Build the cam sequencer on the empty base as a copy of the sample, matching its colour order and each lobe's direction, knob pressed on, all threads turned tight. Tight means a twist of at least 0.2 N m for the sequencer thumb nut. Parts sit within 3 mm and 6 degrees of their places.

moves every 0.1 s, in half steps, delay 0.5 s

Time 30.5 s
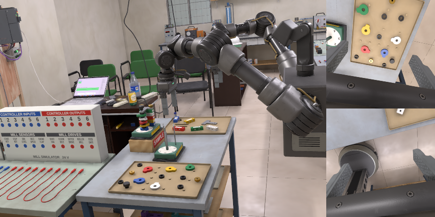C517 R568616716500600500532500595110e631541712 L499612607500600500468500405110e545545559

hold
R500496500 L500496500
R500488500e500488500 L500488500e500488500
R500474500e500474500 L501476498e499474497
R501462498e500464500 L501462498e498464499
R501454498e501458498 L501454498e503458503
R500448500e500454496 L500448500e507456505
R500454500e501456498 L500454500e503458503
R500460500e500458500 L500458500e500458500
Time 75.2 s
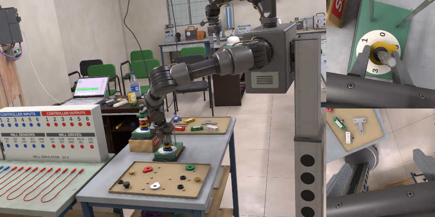C517 R579573802500600500546500589110e640499789 L489674671514590542595500469036e496576593

L454510430500500500505e508492462
L447520420
L447522420500502500505
L451524422
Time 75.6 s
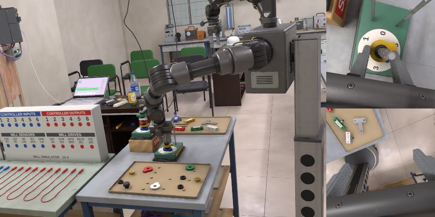C517 R579573802500600500546500589110e640499789 L487670668514590542595500469042e496572590

L450522424500500500504
L454522430
L463522440
L473518456
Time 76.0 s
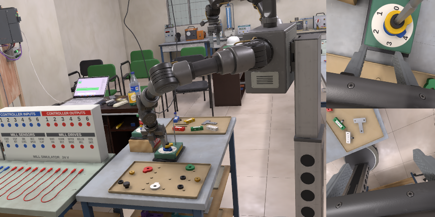C517 R579573802500600500546500589110e640499789 L477673653514590542595500468052e497572582

L480514472
L490506487
hold
hold
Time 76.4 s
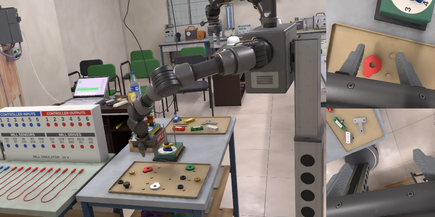C517 R579573802500600500546500589110e640499789 L467677638514590542595500468056e498575579

hold
L501526498500502500500
L501550498
L503552499498502499500
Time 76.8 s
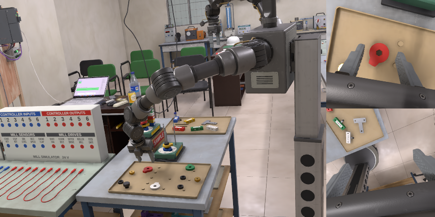C517 R579573802500600500546500589110e640499789 L464679634514590542595500468056e499576579

L502538501
L502522501
hold
hold
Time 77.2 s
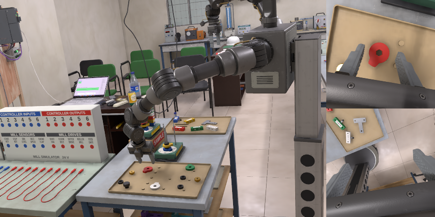C517 R579573802500600500546500589110e640499789 L464685634515590542594500467056e499580581

L498500499500500500470
L498500499
hold
hold
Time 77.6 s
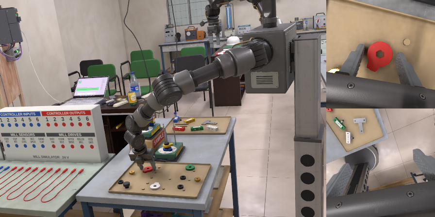C517 R579573802500600500546500589110e640499789 L465690634515590541594499467056e499584584

hold
hold
hold
hold
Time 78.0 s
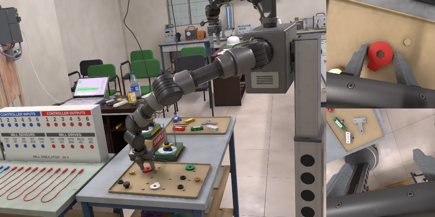C517 R579573802500600500546500589110e640499789 L464690634515590541594499467042e499584584

L506468507500498500500
L512436518500496500500
L525420539500490500500
L537420555500484500500
L543418567500482500500
L543420567501482498500
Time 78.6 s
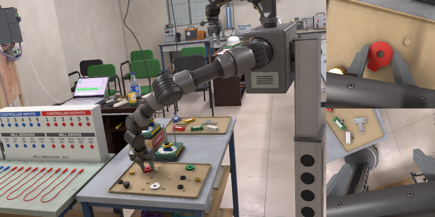C517 R579573802500600500546500589110e640499789 L465689634515590541594499467041e499582582

L543422567501482498500e496458500
L543424567500482500500e493456510
L542428568500482500500
L541440566501482498500
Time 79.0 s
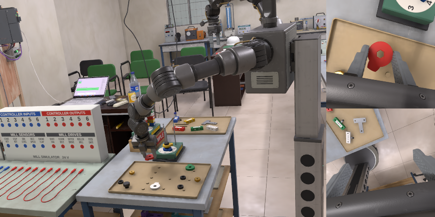C517 R579573802500600500546500589110e640499789 L471672643510590542597500476041e499571576

L536462557499484497500
L531482548498486499500
L522496536500490500500
L514504519
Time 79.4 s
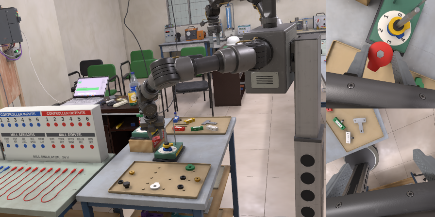C517 R579573802500600500546500589110e640499789 L480655658504590543599500490041e498563577

L506504507502498501500
hold
hold
hold
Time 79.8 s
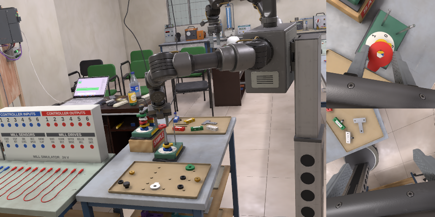C517 R579573802500600500546500589110e640499789 L488648669500590543600499501041e496561584

L500502500
L500506500499498497500
L501516498
L501524498
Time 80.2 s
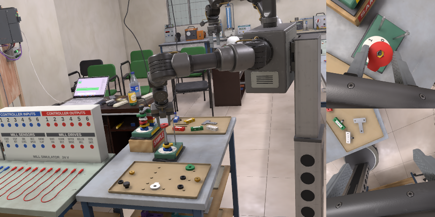C517 R579573802500600500546500589110e640499789 L489649671499590543600500503041e496561584

L500526500
L500526500
L500528500
L500532500
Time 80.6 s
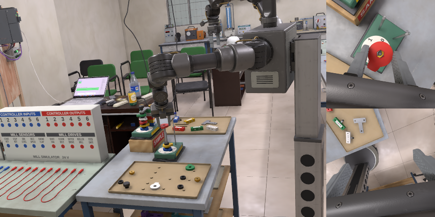C517 R579573802500600500546500589110e640499789 L489651671500590543600498504041e496562585

L500540500
L500548500
L501552498
L501548498e500524509
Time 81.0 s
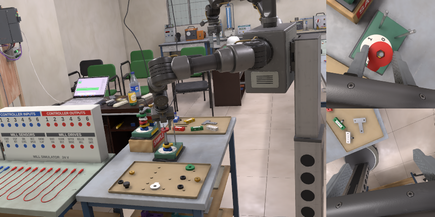C517 R579573802500600500546500589110e640499789 L489657671500590543600499504041e496566586

L500532500
L500518500
L500508500
hold
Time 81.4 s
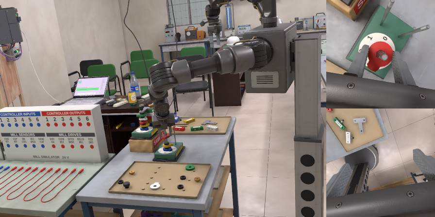C517 R579573802500600500546500589110e640499789 L489667671500590543600498503041e496573587

hold
L501500498500500500500
hold
L500500500500500500513
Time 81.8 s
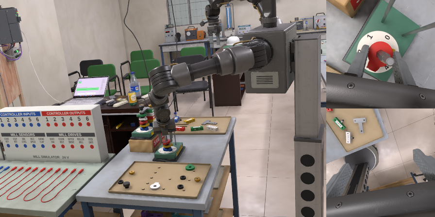C517 R579573802500600500546500589110e640499789 L489672671500590543600499503041e496575589

hold
hold
L500500500
hold
L501484492500496500500
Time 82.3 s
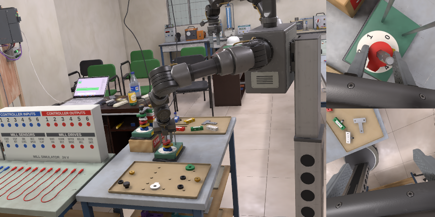C517 R579573802500600500546500589110e640499789 L489672671499590543600499503041e496575588

L504464480500490500497
L511470455500476500500
L517496425500460500500
L522514405500452500500
L523520401500450500495
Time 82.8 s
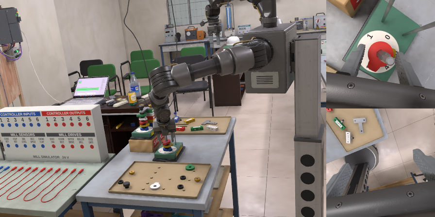C517 R579573802500600500546500589110e640499789 L489671671499590543600499504054e496575588

L522520403500450500500
L522518405499450502500e535508430
L522518405499450502500e537506435
L522518403500450500496
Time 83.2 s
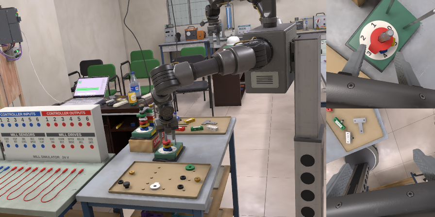C517 R579573802500600500546500589110e640499789 L491668659490590542597499526051e500574573

L523520401500450500500
L523520401500452500500
L523520407500454500500
L521520416499456502500
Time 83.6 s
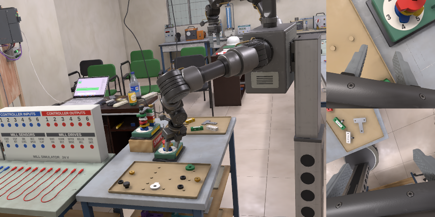C517 R579573802500600500546500589110e640499789 L496672637474590535580500560046e508576557

L518516434497466501500
L513512451498476499497
L505508474500486500500
L502504490
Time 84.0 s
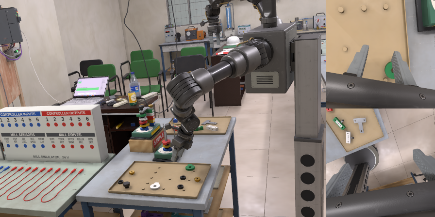C517 R579573802500600500546500589110e640499789 L501676616464590524553499585042e518578543

hold
hold
hold
hold
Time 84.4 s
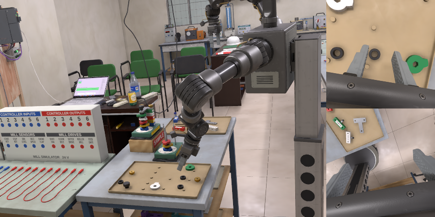C517 R579573802500600500546500589110e640499789 L504679603459590514532500595040e523579538

L500524500
L502548501
L502552501e490528518
L500540500e492520514
L500520500e497512507
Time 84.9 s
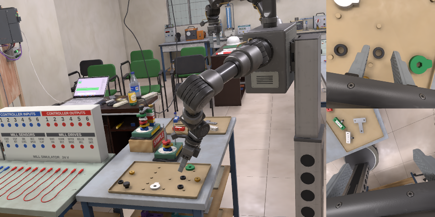C517 R579573802500600500546500589110e640499789 L504679602459590513531500595039e523579538

L503506499e502506501
Le501500498
L500500500502500501470
hold
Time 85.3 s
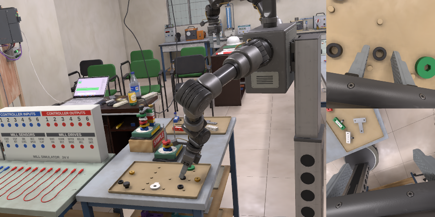C517 R579573802500600500546500589110e640499789 L504688603459590513531500595039e521583541

L500500500
hold
hold
hold
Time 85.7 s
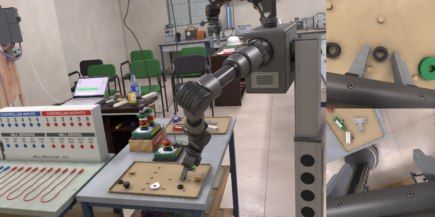C517 R579573802500600500546500589110e640499789 L504690602458590514531500595039e521585541

hold
hold
L499470508
L494440524
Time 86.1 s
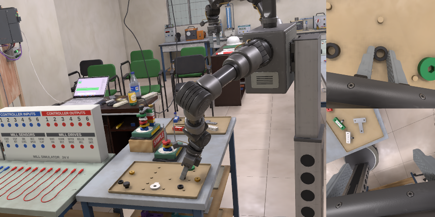C517 R579573802500600500546500589110e640499789 L504690603458590514531500595023e521585541

L488434552
L482438577e432476577
L476440590e414470609
L474442591
L475440592
L476440590
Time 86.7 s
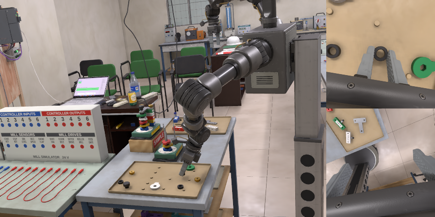C517 R579573802500600500546500589110e640499789 L503682606458590515531499595023e519581543

L478440591
L478440591
L477442593e475442609
L476446594
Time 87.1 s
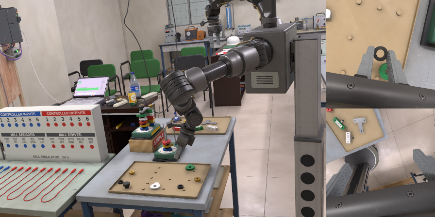C517 R579573802500600500546500589110e640499789 L499669625458590515532499595023e503574566

L478458591
L479472583
L483486569
L487498555
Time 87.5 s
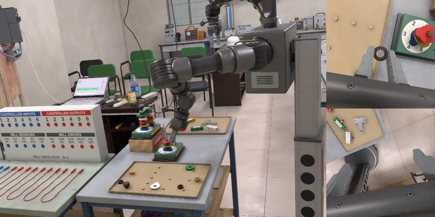C517 R579573802500600500546500589110e640499789 L494656644458590514531499595023e495562591

L491504535
L496504520
hold
hold
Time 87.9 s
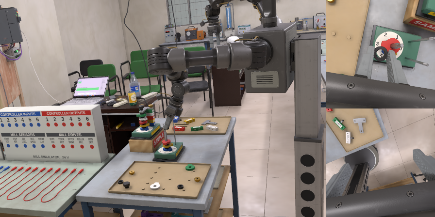C517 R579573802500600500546500589110e640499789 L490648663458590514531500595023e494557608

hold
L500500500
hold
L500502500
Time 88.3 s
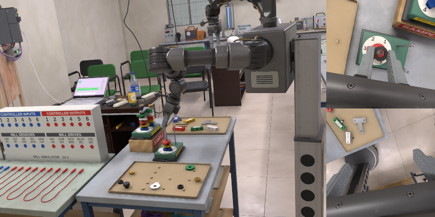C517 R579573802500600500546500589110e640499789 L488649670458590514531500595023e495558612

L500506500
L500516500500498500500
L500526500
L501532498
L500532500
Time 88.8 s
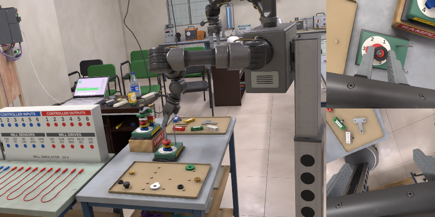C517 R579573802500600500546500589110e640499789 L488649670458590514531500595023e495558612

L500534500
L503540499e502526505
L501548498e500528504
L500552500e500536500
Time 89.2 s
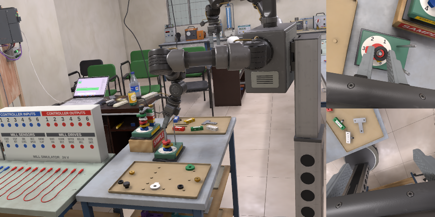C517 R579573802500600500546500589110e640499789 L488653670458590514530500595023e495562613

L500542500
L500526500
L500510500
hold
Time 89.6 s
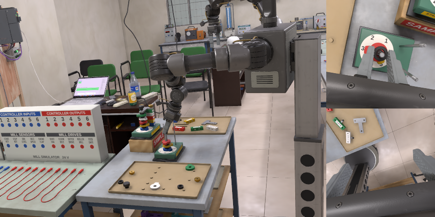C517 R579573802500600500546500589110e640499789 L489661670458590513530500595023e495568614

hold
hold
L500500500500500500513
hold
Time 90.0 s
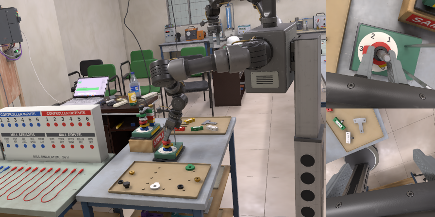C517 R579573802500600500546500589110e640499789 L488669670458590514530500595023e495573614

hold
hold
L500484500
L500456500
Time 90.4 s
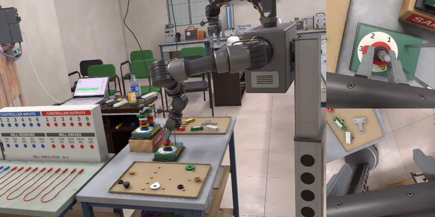C517 R579573802500600500546500589110e640499789 L488669670458590514530500595023e495573614

L500428500
L501408498
L496408483500490500503e501422494
L490424457498474499500e504418491
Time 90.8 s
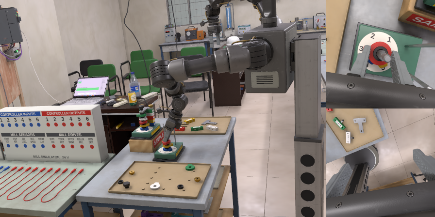C517 R579573802500600500546500589110e640499789 L488669670458590514530500595036e495572614

L485462430498458499505e505440489
L482506411498446499500e502472490
L480536400498440499507e499494487
L478546399500440500500e498512480
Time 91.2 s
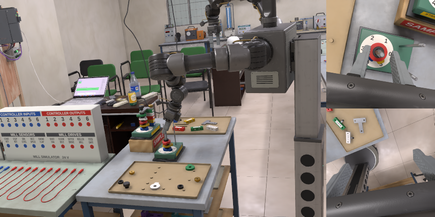C517 R579573802500600500546500589110e640499789 L488652670458590514530499595036e495559612

L480546400500440500503
L482546401498440499500
L484544401498438499503
L486544402500440500500
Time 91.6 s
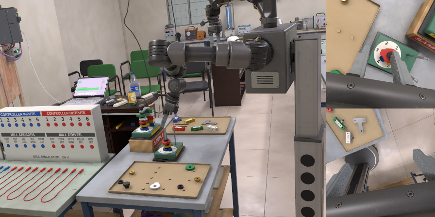C517 R579573802500600500546500589110e640499789 L485648654456590499497500600043e495551609

L484546401500440500503
L485546404500442500500e501528457
L486546402499440502503
L487544405497440501500
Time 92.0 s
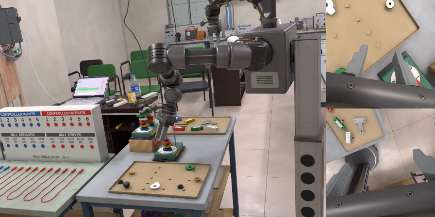C517 R579573802500600500546500589110e640499789 L481658633462590480454500589049e494558601

L487542409500442500500
L488538416500448500500
L491532431500458500503
L495522452500470500500
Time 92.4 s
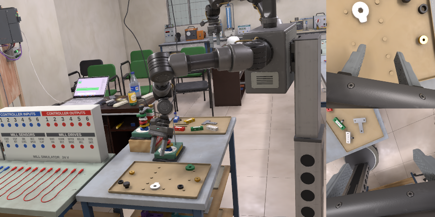C517 R579573802500600500546500589110e640499789 L477668612474590465419500559055e495565591

L497512472500482500500
L500504491
hold
L499500502500500500500
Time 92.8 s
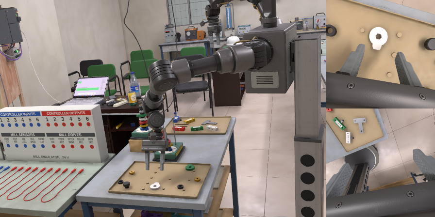C517 R579573802500600500546500589110e640499789 L474677593491590457402500522058e497572584

L500500500
hold
hold
L500524500
